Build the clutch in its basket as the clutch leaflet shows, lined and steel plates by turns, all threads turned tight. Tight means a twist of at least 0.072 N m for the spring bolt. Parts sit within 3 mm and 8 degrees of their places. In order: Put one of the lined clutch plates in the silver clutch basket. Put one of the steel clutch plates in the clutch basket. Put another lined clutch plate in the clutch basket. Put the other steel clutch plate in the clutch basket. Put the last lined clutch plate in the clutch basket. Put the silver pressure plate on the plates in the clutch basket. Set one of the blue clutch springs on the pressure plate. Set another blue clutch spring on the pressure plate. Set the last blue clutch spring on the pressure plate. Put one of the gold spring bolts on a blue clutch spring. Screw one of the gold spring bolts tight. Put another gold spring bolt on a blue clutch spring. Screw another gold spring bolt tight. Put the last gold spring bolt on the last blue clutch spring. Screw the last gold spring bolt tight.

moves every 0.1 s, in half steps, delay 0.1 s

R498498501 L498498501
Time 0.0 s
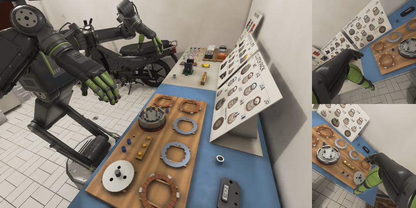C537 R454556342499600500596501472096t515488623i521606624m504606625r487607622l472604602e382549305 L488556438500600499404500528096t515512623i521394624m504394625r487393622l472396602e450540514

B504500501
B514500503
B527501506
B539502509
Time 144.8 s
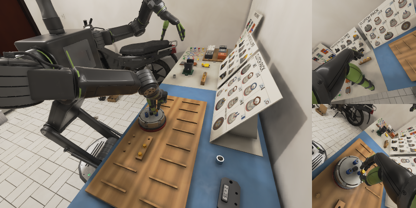C537 R493600375500600500527500596020t513531624i524564626m505567626r490542558l478541552e431527310 L521547465500600500403500524096t515512623i521394624m504394625r487393622l472396602e465539528

Rt501499500i500499500r500500503l500500502
Rt501500500r500500502l500500502
R500496500500480500500r500500502
R499496498497434499500r500500502
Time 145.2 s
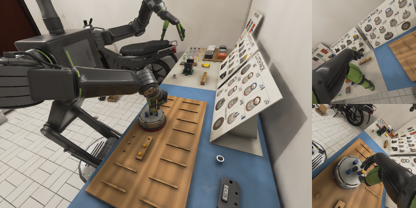C537 R493600375500600500527500596023t514528625i523566626m506566626r490541563l478540557e431527310 L521547465500600500403500523096t515512623i521394624m504394625r487393622l472396602e465539528

R499500498497398499500r500500502l501500501
R500500500498384501500
R499498503499382503500r500499501
R498496504498382501500l500499501e570512600
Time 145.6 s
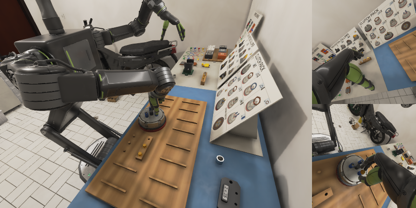C537 R493600374501600499463501593022t515528625i523565625m506566626r490541565l479540559e441535319 L521547465500600500403500523096t515512623i521394624m504394625r487393622l472396602e465539528

R497498502498382501500
R497496499497382499500
R497498499497382499500
R497498499496382501500
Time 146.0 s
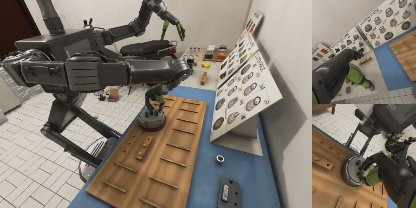C537 R493600375501600501405500532022t515528625i523565625m506566626r490540566l478539559e453536338 L521547465500600500403500523096t515512623i521394624m504394625r487393622l472396602e465539528

R497498499496382501500
R499496498497382499500e507470532
R499496498497382499500
R497496499497382499500
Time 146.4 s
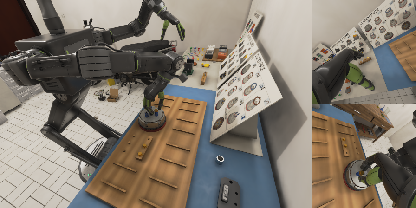C537 R493600375500600501415501448022t515528625i523565625m506566626r490540566l478539559e456533348 L521547465500600500403500523096t515512623i521394624m504394625r487393622l472396602e465539528

R497498499497384499500
R497498499497384499500
R497498499498384501500
R496496498498384501500
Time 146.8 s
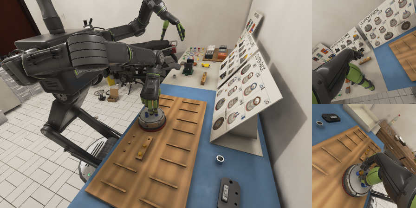C537 R493600375501600500486500401022t515528625i523565625m506566626r490540566l478539559e453525344 L521547465500600500403500523096t515512623i521394624m504394625r487393622l472396602e465539528

R496496498500384500500e463464441
R494498499500384500500
R494498499500384500500
R496498498500384500500
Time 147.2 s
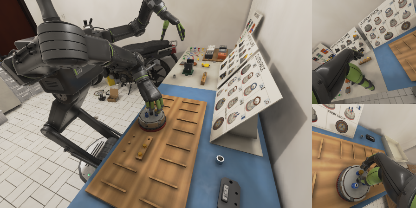C537 R493600375500600500567500425022t515528625i523565625m506566626r490540566l478539559e445518332 L521547465500600499403500524096t515512623i521394624m504394625r487393622l472396602e465539528

R498498497500386500500
R498498497499390498500e438498433
R499496496499406498500
R501496497502446499500
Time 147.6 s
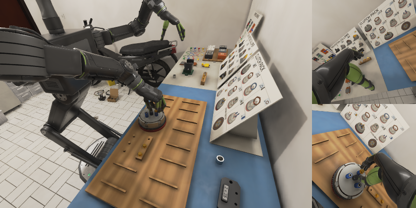C537 R492600375500600499600500501022t515528625i523565625m506566626r490540566l478539559e433517315 L521547465500600500403500524096t515512623i521394624m504394625r487393622l472396602e465539528

hold
hold
hold
Rt500506500i500495500m500494500
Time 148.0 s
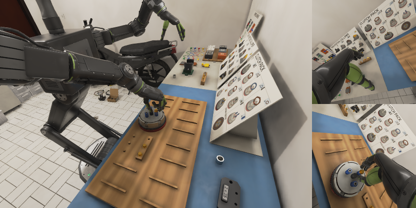C537 R493600375500600500597500525022t515528625i523565625m506566626r490540566l478539559e429516312 L521547465500600500403500523096t515512623i521394624m504394625r487393622l472396602e465539528

hold
Rt500506500i500494500m500494500
Rt500506500i500494500
Rt500505500i500499500m500499499
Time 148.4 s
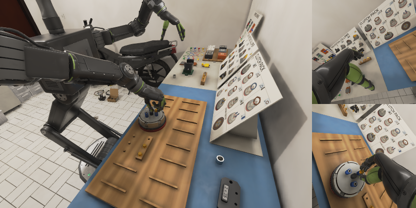C537 R493600375500600500597500525011t515535625i524560626m506561626r490540566l478539559e429516312 L521547465500600500403500523096t515512623i521394624m504394625r487393622l472396602e465539528

Rt500506500
Rt501503499i499496499m500496499
Rt501508497i499492498m499493498r500501499l501500499
Rt502512495i499490497m499490496r500500497l501500497
Rt502513495
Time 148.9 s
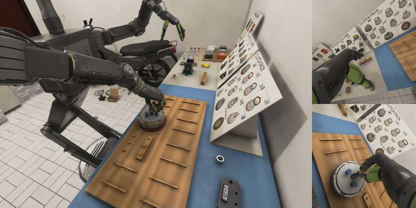C537 R493600375500600500597500524007t515538625i524559626m506560626r490540566l479539559e429516312 L521547465500600500403500524096t515512623i521394624m504394625r487393622l472396602e465539528

R496498498500512500500t502513495i498492497m500491496r500500497l501500497
R496500498500552500500t501511496i498494498r500500497l501501497
R497500499500590500500t501512496i498493498e547504545
R498500501501610502500t501515495i498492497r500500497l500500498
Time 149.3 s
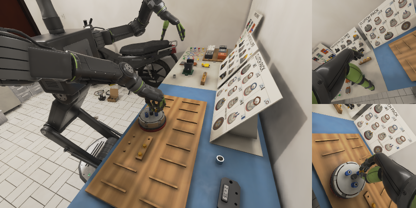C537 R493600375500600500600500509005t516539624i524557626m506560626r490540562l479539555e431517314 L521547465500600500403500523096t515512623i521394624m504394625r487393622l472396602e465539528

R498500501501616502500t501516494i498491497m500490496l500500498
R497500499500616500500r500501497e564504587
R499500498500618500500t501517493l500501498
R498498497502618499500
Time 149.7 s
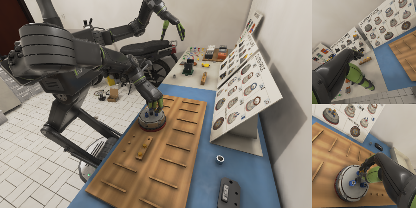C537 R493600375500600500573500432004t516539624i525557626m506559626r490540558l479540553e444518330 L521547466500600500403500523096t515512623i521394624m504394625r487393622l472396602e465539528

R498500497502618499500
R497500495501616502500m499491495r500501499l500501499
R497500495501616502500
R496500493502618499500
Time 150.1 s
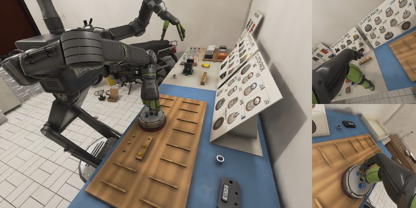C537 R493600376500600500495500400004t515538624i525556625m506558626r490541557l478541551e453524344 L521547465500600500403500523096t515512623i521394624m504394625r487393622l472396602e465539528

R494500494502618499500r499502499
R494500494502618499500
R494500494503616501500e504532499
R494500494503616501500e495524482
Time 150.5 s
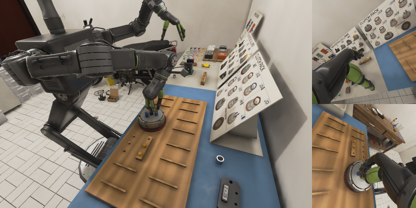C537 R494600376501600499420500440004t515537624i524555625m506557625r490543556l478541551e456533348 L521547465500600500403500524096t515512623i521394624m504394625r487393622l472396602e465539528

R494500494502618499500e490518463
R494500494502618499500
R494500494502618499500
R494500494502618499500
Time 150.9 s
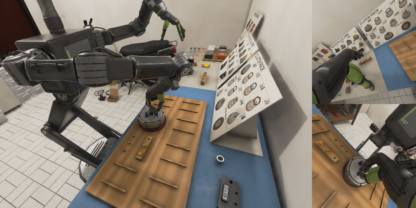C537 R494600375500600499403500522004t514537624i524554625m506557625r490543556l478541551e454536341 L521547465500600500403500524096t515512623i521394624m504394625r487393622l472396602e465538528

R494502494503618498500
R494502494502618496500
R495502496501618497500
R495502496502618499500e429464427
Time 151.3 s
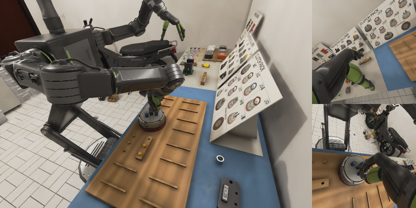C537 R493600375500600499454501589003t513538624i524554625m506558625r490543556l478541551e443536321 L521547465500600500403500524096t515512623i521394624m504394625r487393622l472396602e465539528

R495500496503610498500
R495500496503570498500
R496500498
Rt504516495i498493497
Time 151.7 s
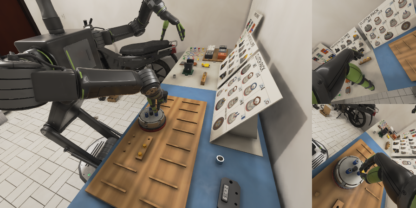C537 R493600375499600500525500597003t513539624i524554625m506559626r490543556l478541551e431528310 L521547465500600499403500523096t515512623i521394624m504394625r487393622l472396602e465539528

hold
Rt503512496i498495498m500492497
Rt501504498i499498499m500497499
R497500499499500498500t500499500i500501500m500501500
Rt500497500i500503500m500503500
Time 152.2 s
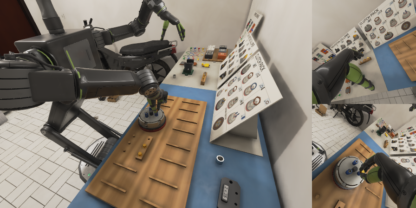C537 R493600375499600500527500596004t513538624i524555625m505559626r490543556l478541551e431528310 L521547465500600500403500524096t515512623i521394624m504394625r487393622l472396602e465539528

Rt500495500i500505500m500506500
Rt502491500i500511500m500509500r500498504l500499504
R499498498i500511500m501507500r500499504l500499503
Ri500505500m501501500r500498506l501498505
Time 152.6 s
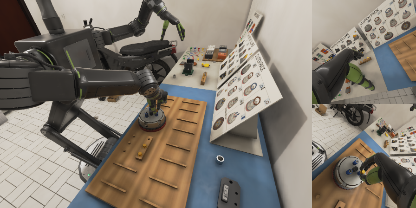C537 R493601375499600500527500596016t513533624i524561625m505565625r490542557l478541552e431528310 L521547465500600500403500524096t515512623i521394624m504394625r487393622l472396602e465539528

Rm501498500r500500504l500500503
Rt501500500r500501503l500500503
R499496498500492500500r500500502l500500503
R499496498499454498500m500499500r500500502l501500502
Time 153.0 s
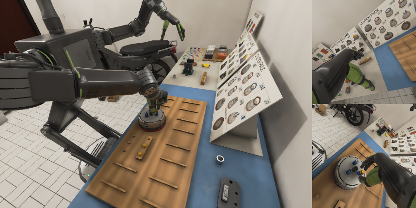C537 R493601375500600500527500596023t514528624i524566625m507566625r490542563l478540557e431528310 L521547465500600500403500523096t515512623i521394624m504394625r487393622l472396602e465539528

R499498498497412499500
R500500500498390501500r500499501l501500501
R499500503499384503500r500499501
R498498504498382501500l500499501
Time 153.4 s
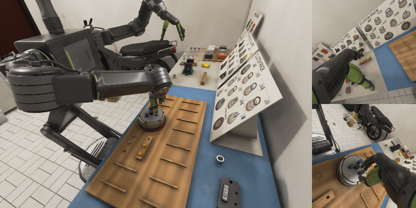C537 R493600374501600499473501596022t515528624i524566625m507565625r490541565l479540559e439534317 L521547465500600500403500523096t515512623i521394624m504394625r487393622l472396602e465539528

R497498502498382501500
R497498502498382501500r500500501
R497498499497382499500
R497496499496382501500
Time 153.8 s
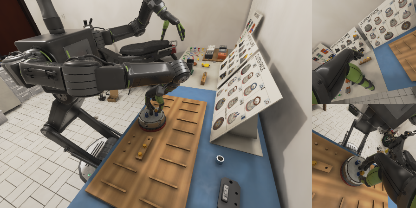C537 R493601375500600501409500541022t515528624i524566625m507565625r490540566l478539560e452538336 L521547465500600500403500523096t515512623i521394624m504394625r487393622l472396602e465539528

R499496498496384501500e520480561
R497496499497382499500
R497498499497382499500
R497498499497382499500
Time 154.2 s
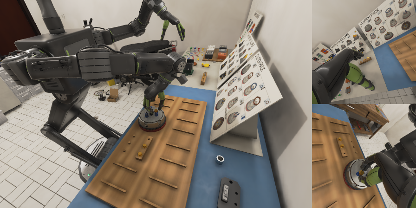C537 R493600375500600501410500457022t515528624i524566625m507565625r490540566l478539560e456534347 L521547465500600500403500524096t515512623i521394624m504394625r487393622l472396602e465538528

R497498499497384499500
R497496499497384499500
R497496499498384501500
R497498499500384500500e474458457
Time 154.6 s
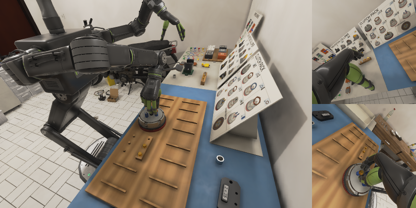C537 R493600375500600500475500403022t515528624i524566625m507565625r490540566l478539560e454527345 L521547465500600500403500524096t515512623i521394624m504394625r487393622l472396602e465539528

R496498498500384500500
R496496498498384501500
R496498498498384501500
R496498498500384500500
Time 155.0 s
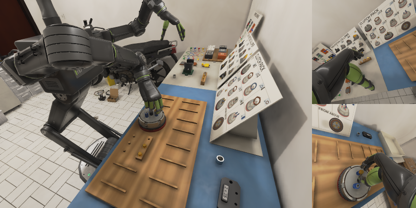C537 R493600375500600500558500419022t515528624i524566625m507565625r490540566l478539560e447519333 L521547465500600499403500524096t515512623i521394624m504394625r487393622l472396602e465539528

R496498498500384500500
R498498497500388500500e434498424
R498498497502394499500
R499496496501426497500
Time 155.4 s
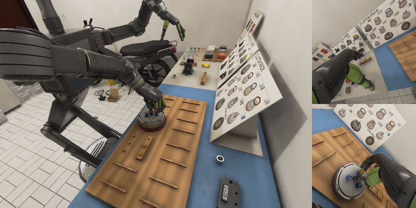C537 R492601375499600499600501491022t515528624i524566625m507565625r490540566l478539560e434518316 L521547465500600500403500524096t515512623i521394624m504394625r487393622l472396602e465539528

R502496496501468497500
hold
hold
Rt500501500i500499500m500498500
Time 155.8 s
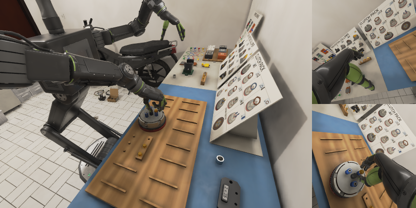C537 R493600375501600499597500526022t515528624i524566625m507565625r490540566l478539560e429518312 L521547465500600500403500523096t515512623i521394624m504394625r487393622l472396602e465539528

Rt500504500i500496500m500495500
Rm500495500
Rt500504500i500496500m500495500
R497498499t500503500i500496500m500495500
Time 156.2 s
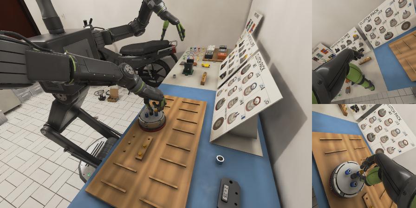C537 R493600375500600499597500525016t515531624i524563625m507561625r490540566l478539560e429518312 L521547465500600500403500523096t515512623i521394624m504394625r487393622l472396602e465539528

Rt500503500i500496500m500499500
Rt500503500i500496500
Rt500504500i500501500
Ri500501500
hold
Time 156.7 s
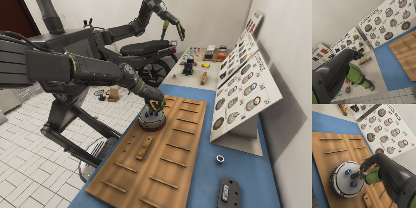C537 R493600375500600499597500525009t515536624i524560625m507560626r490540566l478539560e429518312 L521547465500600500403500524096t515512623i521394624m504394625r487393622l472396602e465539528

Rt500505498i499496499m500495498r500500499l501500499
Rt501513495i498492497m499491496r500500497l501500497
Rt502519492i498488496m499488494
R497498499501532502500i498490497r500500497l501500497e513500513
R497498499501574502500t502514495i499493498m500490496r500500497l501500497
R497500499500602500500t502511496i499494498m500491496e557500556
